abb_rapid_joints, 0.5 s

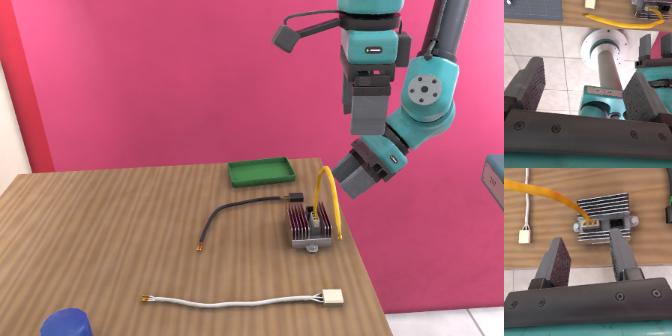R joints -40 45 114 61 -34 -46, 539 108 118, 74 21 -64, 21 -97 -8, 49. L joints -11 16 101 -21 69 19, 550 291 328, 0 0 -100, 0 -100 0, 94. Camera 640 867 548, 8 -88 -47, -100 -7 -3
T_ROB_R: MoveAbsJ [-40.3,44.5,114.5,61.2,-34.2,-45.7], vmax, fine, tool0;
T_ROB_R: g_MoveTo 48.5;
T_ROB_L: MoveAbsJ [-11.0,15.6,100.6,-21.2,69.1,19.5], vmax, fine, tool0;
T_ROB_L: g_MoveTo 94.0;

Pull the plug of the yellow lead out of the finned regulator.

T_ROB_R: MoveAbsJ [-41.4,49.4,110.1,66.1,-41.1,-49.2], vmax, fine, tool0;
T_ROB_L: MoveAbsJ [-10.9,15.6,100.6,-21.1,69.1,19.4], vmax, fine, tool0;
